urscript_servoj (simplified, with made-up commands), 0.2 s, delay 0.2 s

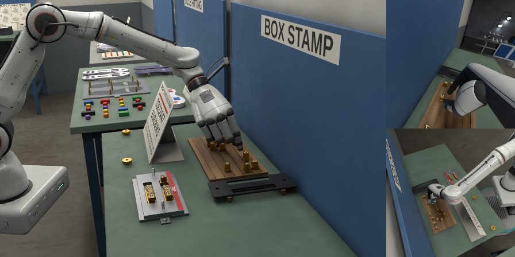R joints -26 27 89 -71 70 113, 743 157 69, 39 8 -92, 31 -95 5, 6, tips 21 47 176, 22 86 178, 9 62 105, -14 57 93, -30 55 85. Torso joints 356. Base. Camera 810 -1025 563, -15 92 -35, 99 15 -4
servoj([-0.4564, 0.4757, 1.5578, -1.2430, 1.2150, 1.9655])
rq_move(244)
set_thumb([0.021, 0.047, 0.176])
set_index([0.022, 0.086, 0.178])
set_middle([0.009, 0.062, 0.105])
set_ring([-0.014, 0.057, 0.093])
set_little([-0.030, 0.055, 0.085])
set_torso([0.356])
set_base([0.000, 0.000, 0.0000])

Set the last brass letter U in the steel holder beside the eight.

servoj([-0.4445, 0.5074, 1.5088, -1.2369, 1.2179, 1.9408])
rq_move(239)
set_thumb([0.021, 0.045, 0.177])
set_index([0.022, 0.088, 0.178])
set_ring([-0.014, 0.058, 0.093])
